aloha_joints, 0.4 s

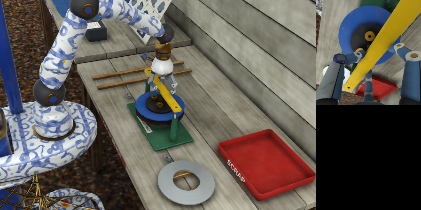R joints -3 20 -3 102 1 58 -1, 502 2 188, 0 0 -100, 100 1 0, 62, tips 0 -15 147, 43 27 146, -44 27 147. Torso joints 495. Base. Camera -60 -1129 1063, 35 71 -61, 91 -40 6
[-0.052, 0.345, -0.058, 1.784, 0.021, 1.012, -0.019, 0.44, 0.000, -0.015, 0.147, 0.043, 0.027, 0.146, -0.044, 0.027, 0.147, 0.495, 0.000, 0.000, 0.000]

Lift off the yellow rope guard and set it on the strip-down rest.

[-0.175, 0.362, -0.019, 1.698, 0.005, 1.078, 0.150, 0.33, 0.000, 0.009, 0.133, 0.045, 0.010, 0.145, -0.046, 0.009, 0.146, 0.495, 0.000, 0.000, 0.000]
